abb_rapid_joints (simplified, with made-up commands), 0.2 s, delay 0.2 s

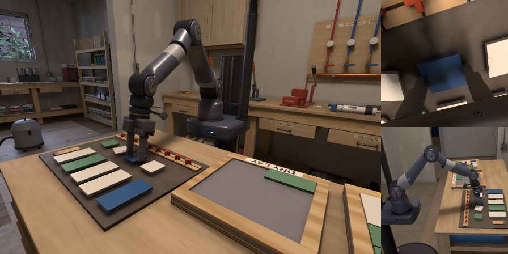R joints -11 54 66 -3 49 14, 650 105 34, 20 0 -98, 2 100 0, 54. Torso joints 514. Base. Camera 979 605 290, -75 -61 -27, -64 77 2
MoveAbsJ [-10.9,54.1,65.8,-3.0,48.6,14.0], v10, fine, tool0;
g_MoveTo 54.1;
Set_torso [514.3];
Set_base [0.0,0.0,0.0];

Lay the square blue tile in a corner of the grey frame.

MoveAbsJ [-13.1,50.0,63.4,-3.3,55.2,16.1], v300, fine, tool0;
g_MoveTo 44.5;
Set_base [0.0,-0.1,0.0];
